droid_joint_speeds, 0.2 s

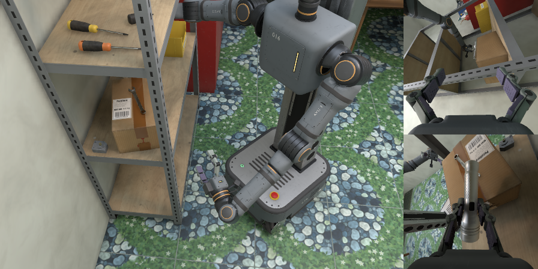R joints 18 68 48 110 -104 121, 428 -549 804, 25 72 -64, 53 -66 -54, 28. L joints 31 -2 34 92 -107 -42, 472 -22 713, -27 -95 18, 28 -26 -93, 106. Torso joints 550. Camera 941 590 1812, -38 -50 -78, -78 63 -2

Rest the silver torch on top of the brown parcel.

[-0.01, -0.08, 0.88, -0.31, 0.00, 0.41, 1.00, -0.01, 0.00, 0.03, 0.00, 0.00, 0.01, 0.00, 0.000]
